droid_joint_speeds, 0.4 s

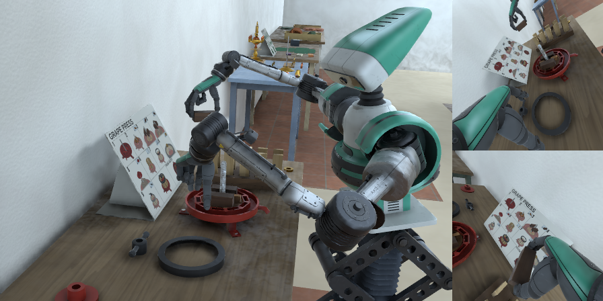R joints 96 87 -67 98 103 -72 2, 498 -407 259, -4 18 -98, 98 22 0, 75, tips 15 4 125, 23 94 125, 6 94 125, -10 42 56, -22 42 51. L joints 74 50 -41 92 98 -89 -38, 527 201 214, 1 0 -100, -25 97 -1, 96, tips 15 9 124, 24 -102 125, 7 -102 125, -10 -40 66, -22 -39 59. Torso joints 214. Base. Camera 565 1303 697, -8 -94 -32, -100 7 4

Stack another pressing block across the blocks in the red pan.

[0.10, -0.31, -0.21, 0.18, 0.37, -0.03, -0.54, 0.38, 0.000, 0.000, 0.000, 0.000, 0.000, 0.000, 0.000, 0.000, 0.000, 0.000, 0.000, 0.000, 0.000, 0.000, 0.000, -0.01, 0.00, 0.00, 0.00, 0.00, 0.01, -0.01, 0.01, 0.000, 0.000, 0.000, 0.000, 0.000, 0.000, 0.000, 0.000, 0.000, 0.000, 0.000, 0.000, 0.000, 0.000, 0.000, 0.003, 0.000, 0.000, 0.000]
